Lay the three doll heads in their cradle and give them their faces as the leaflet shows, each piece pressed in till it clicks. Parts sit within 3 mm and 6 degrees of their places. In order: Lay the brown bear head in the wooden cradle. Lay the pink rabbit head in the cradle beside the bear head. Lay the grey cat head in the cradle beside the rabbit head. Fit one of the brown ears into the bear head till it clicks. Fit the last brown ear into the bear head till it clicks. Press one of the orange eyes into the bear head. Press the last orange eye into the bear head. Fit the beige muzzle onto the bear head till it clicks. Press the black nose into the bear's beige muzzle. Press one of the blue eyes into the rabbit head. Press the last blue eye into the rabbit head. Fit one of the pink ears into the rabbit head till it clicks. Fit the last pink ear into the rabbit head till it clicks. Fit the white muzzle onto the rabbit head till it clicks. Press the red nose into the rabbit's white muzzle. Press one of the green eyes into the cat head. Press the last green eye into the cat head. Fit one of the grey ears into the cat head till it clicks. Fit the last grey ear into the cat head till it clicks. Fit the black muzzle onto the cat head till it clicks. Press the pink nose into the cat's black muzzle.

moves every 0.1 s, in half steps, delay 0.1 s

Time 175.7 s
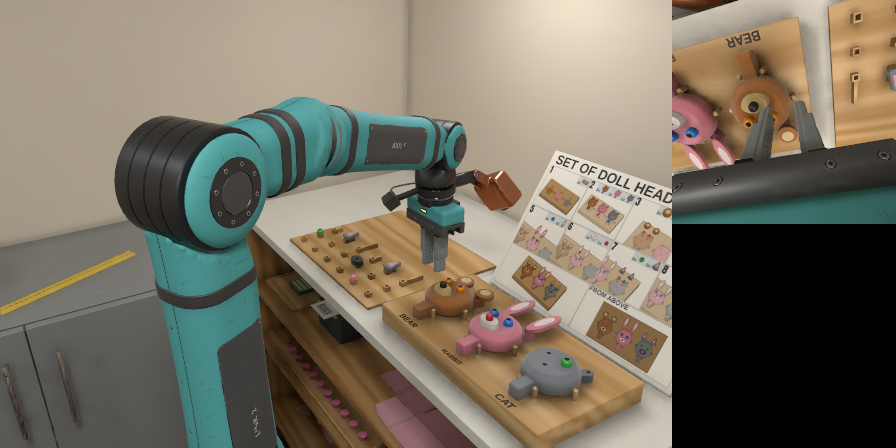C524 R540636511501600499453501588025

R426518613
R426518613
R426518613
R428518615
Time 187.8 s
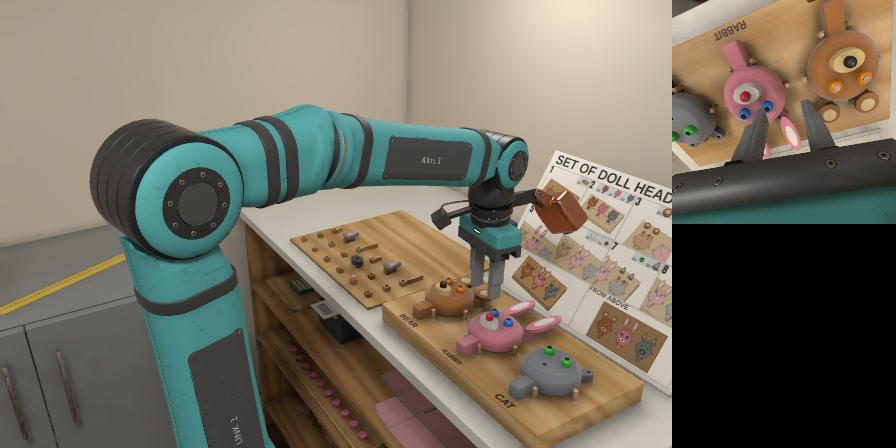C524 R559635487500600499465501594038

R436500614503510500500
R436502614503510500500
R437512612502512501500
R439524611502510501500
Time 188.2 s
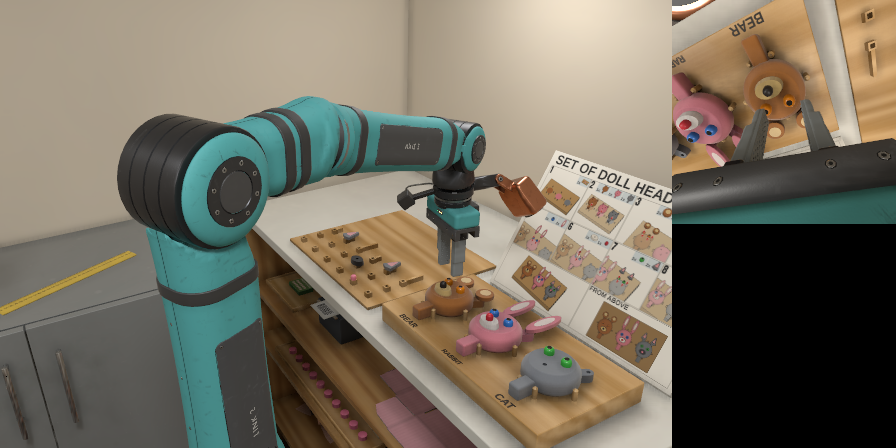C524 R548636507501600499471501596038

R440534609502510501500
R441538608502510501500
R441542608502510501500
R441542605502510501500
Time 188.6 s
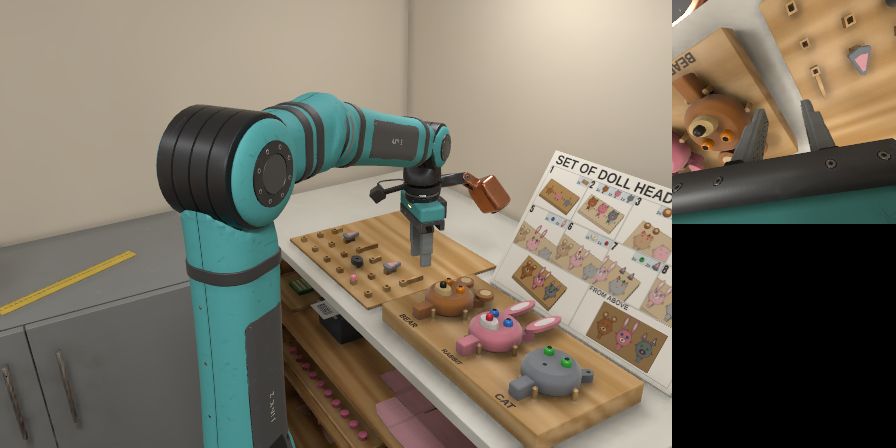C524 R537643527500600499477501597038

R442542601502510501500
R449540593502510501500
R461534570
R475528544503504500500
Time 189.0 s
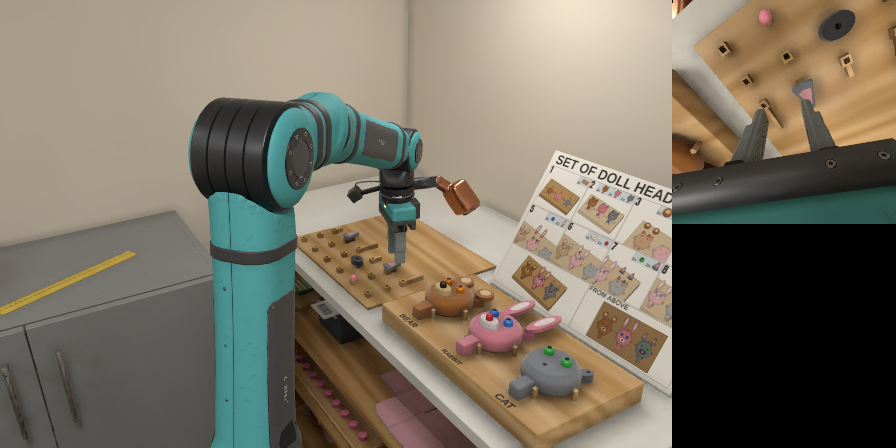C524 R528650544500600499482501598038

R487516518
R495506506
hold
hold
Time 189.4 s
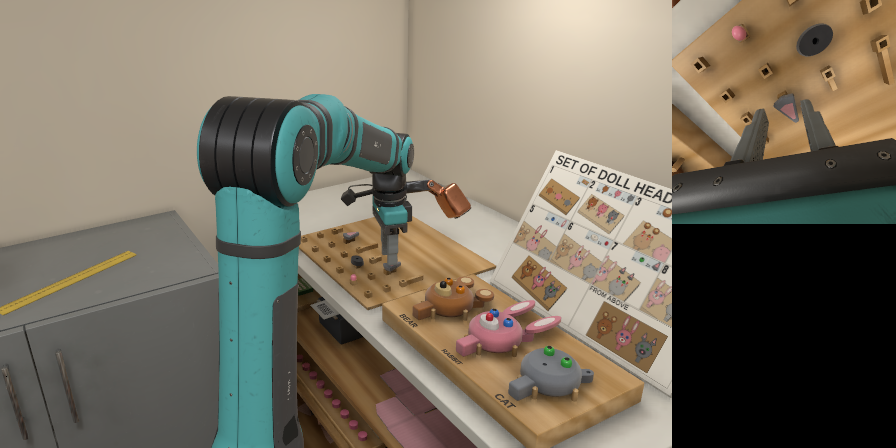C524 R527653547500600500483500599038

hold
R500508497500502500500
R500518497
R500526497
R498526499
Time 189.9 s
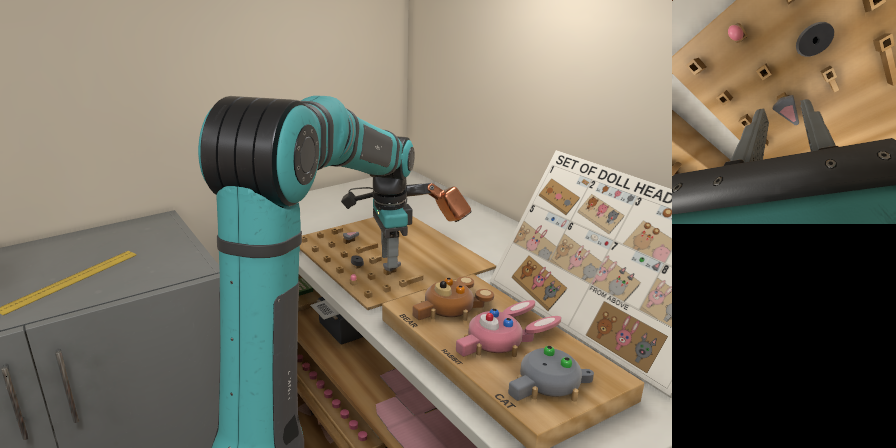C524 R527656547500600500484500599038

R498516499
hold
hold
hold
hold
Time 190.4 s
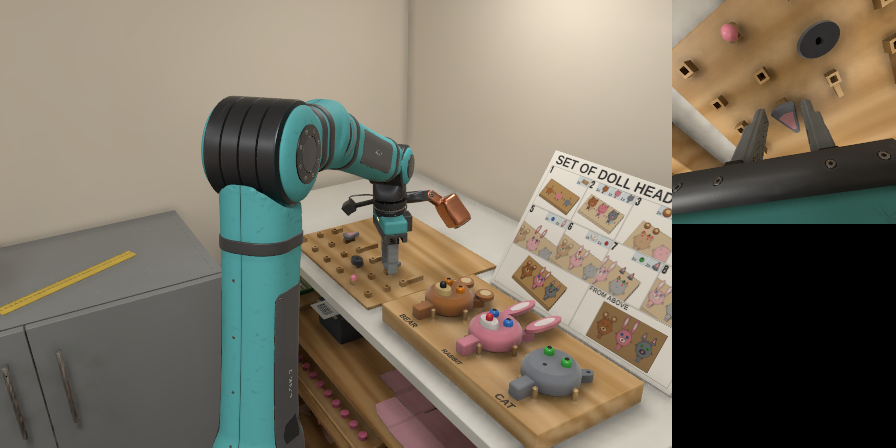C524 R527658547500600500484500599038

hold
R500496497
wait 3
R500496497500500500496
hold
R500498497500500500496
R498498499
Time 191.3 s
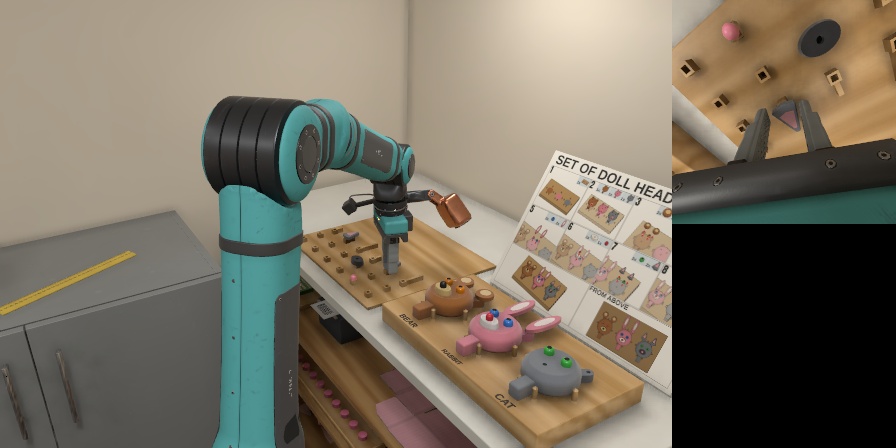C524 R527658547500600500484500599030

R498498499500500500496
hold
R498496499500500500496
hold
R498492499
R498482496
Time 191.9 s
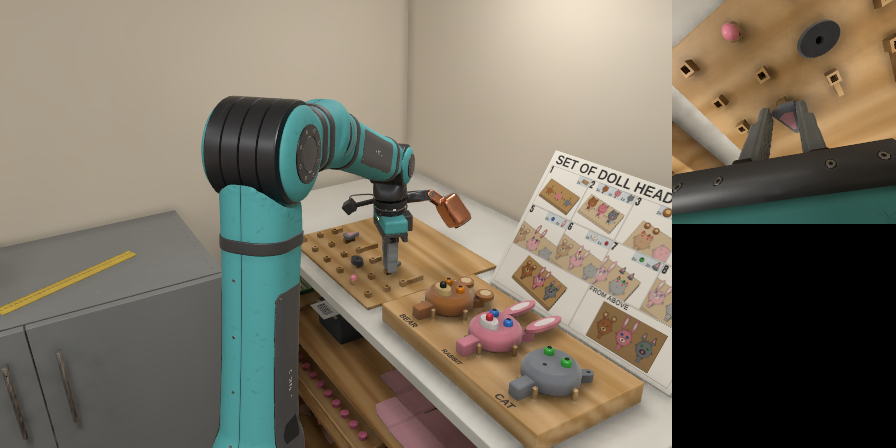C524 R527658547500600500484500599027

R498468496
R500456497
R507450485
R523450461
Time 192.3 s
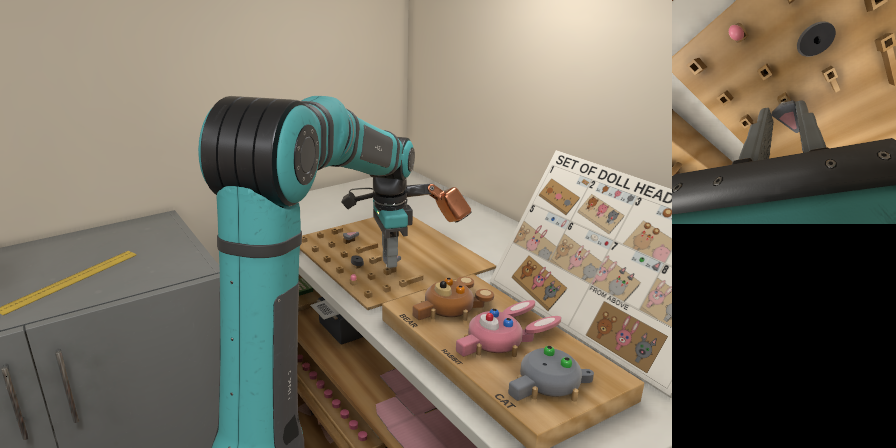C524 R527652547500600500484500599027

R541452435
R557454412
R565458400
R569460393
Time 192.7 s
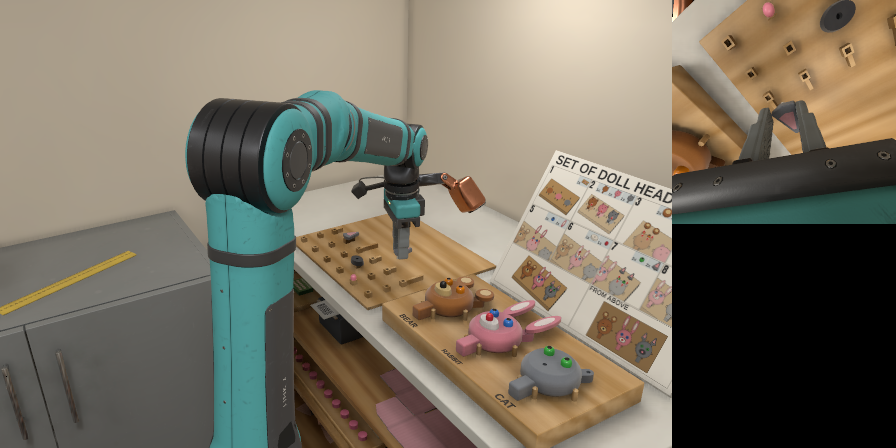C524 R535644535500600500484500599027

R569462393
R568462390
R568466390
R571474390
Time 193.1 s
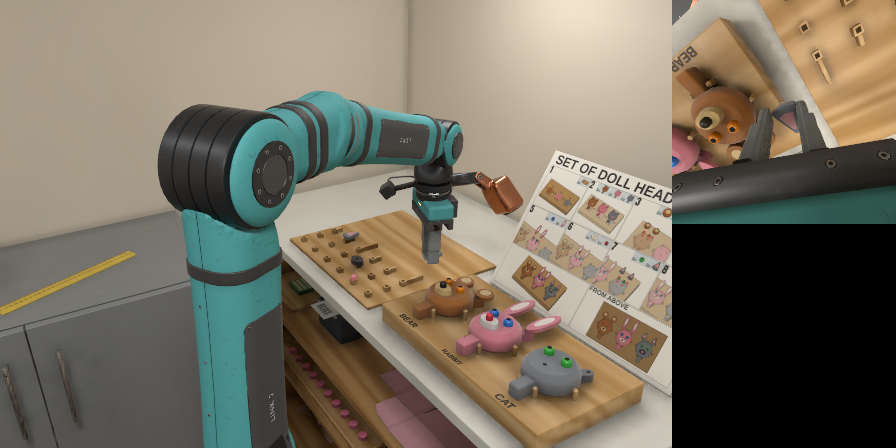C524 R547638516499600500484499599027

R573484388
R573492388
R571498387
R571502387
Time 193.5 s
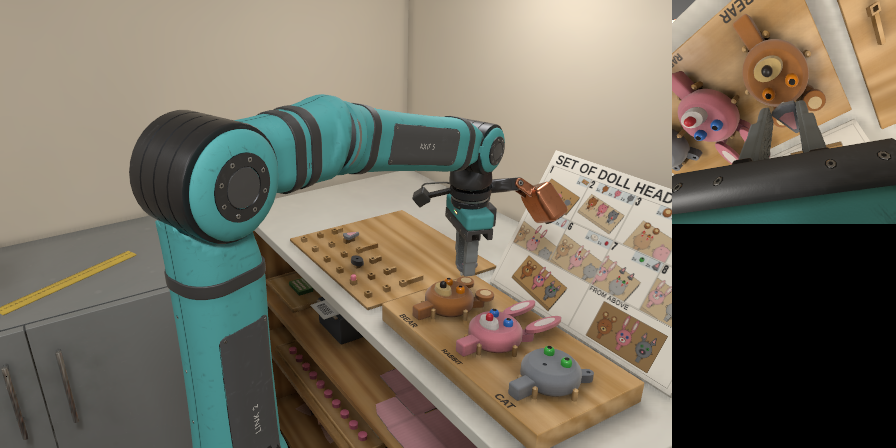C524 R560635496499600501484499599027

R573504388
R574504387498498499500
R574504387
R571504387
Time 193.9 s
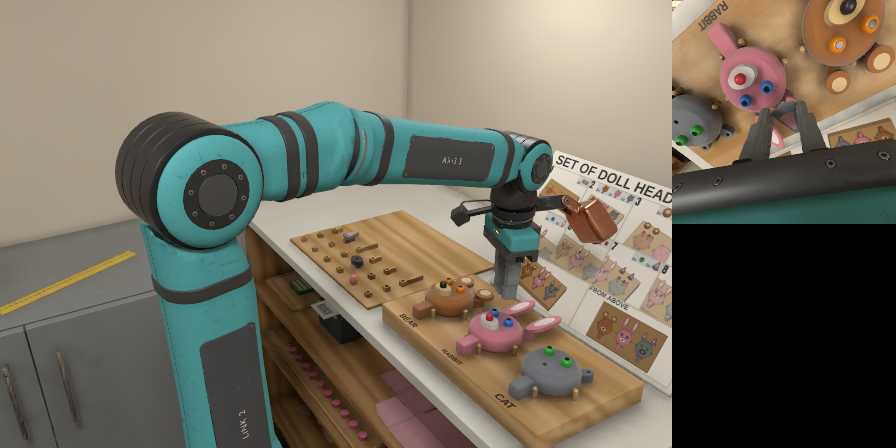C524 R573636476499600501484499599027

R571504387
R573504388
R570508391
R565512400
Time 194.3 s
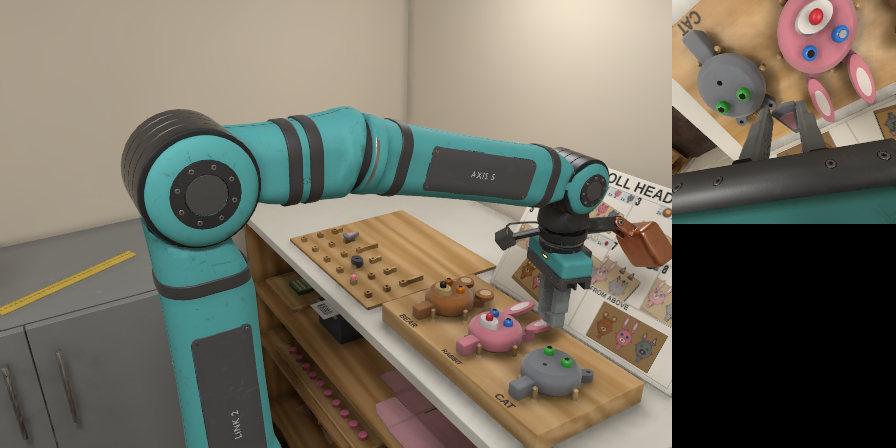C524 R587637456499600501483499599027

R550520421
R529530454
R511530481
hold
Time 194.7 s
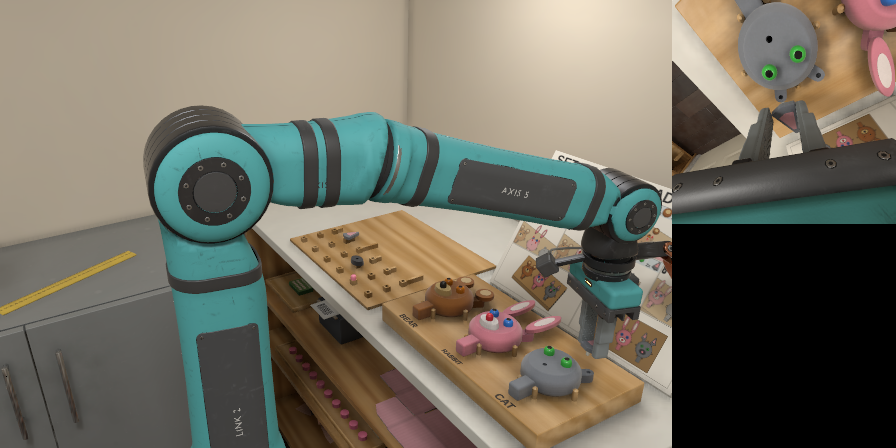C524 R595641443500600500483500599027

hold
hold
R500498500
hold
R500500500
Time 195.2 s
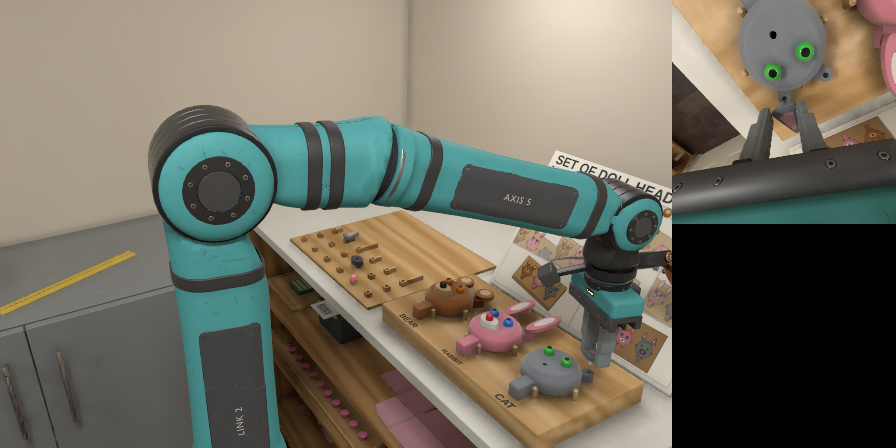C524 R595643443500600500483500599027

hold
hold
hold
R499508502501498498500
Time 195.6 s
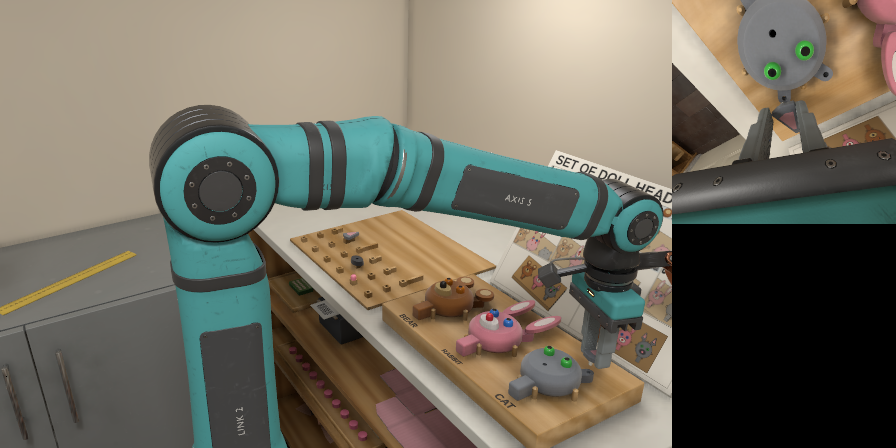C524 R595643443500600500483500599027

R499516502501496498500
R499522502500496500500
R499520502
R497518500
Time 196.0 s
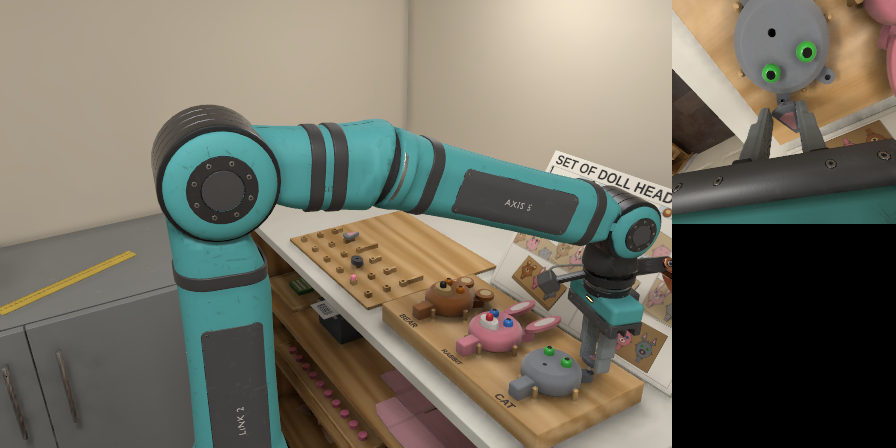C524 R595647444500600500481500598027

R498512499
R497506497
hold
hold
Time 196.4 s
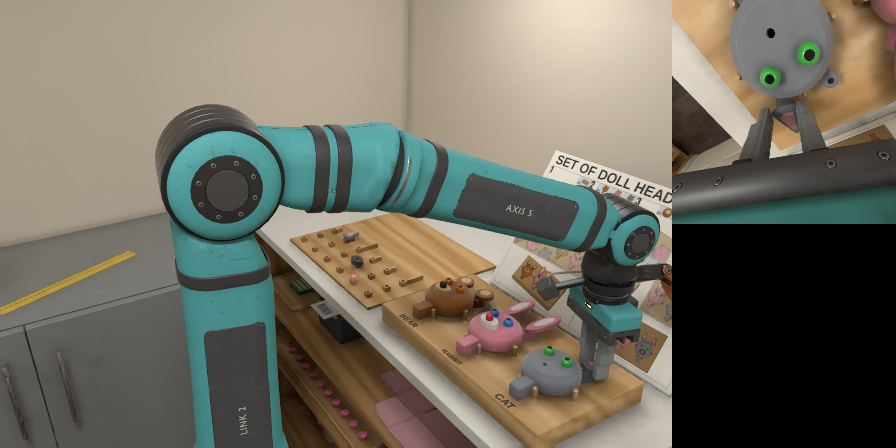C524 R595649443500600500481500598027

R498498499
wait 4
R496498499
hold
hold
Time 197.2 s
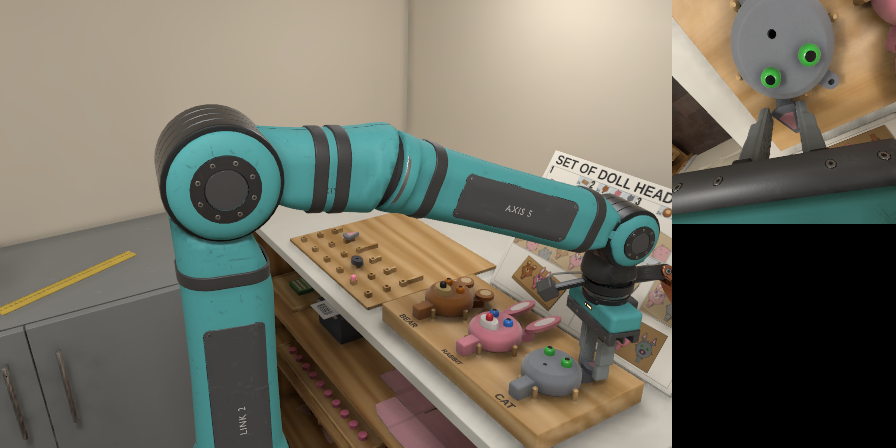C524 R595649443500600500481500598027

hold
R498498499500500500510
R498498499500500500506
hold
hold
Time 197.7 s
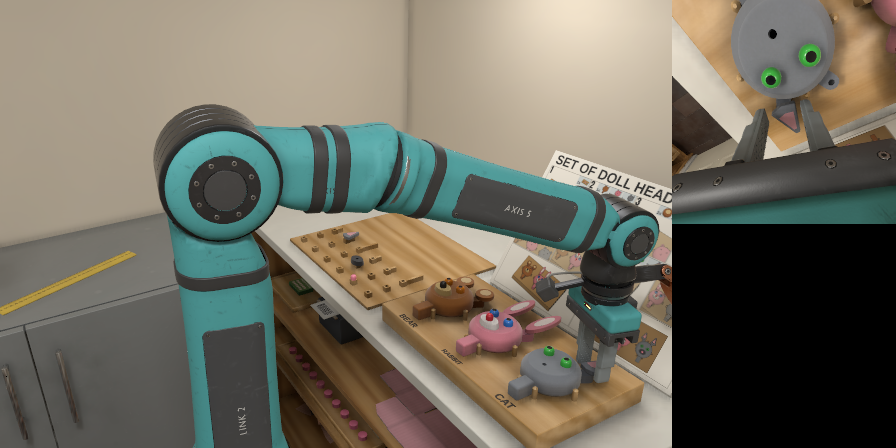C524 R595649443500600500481500598033

R499496502
R499482502
R497470500
R496474499
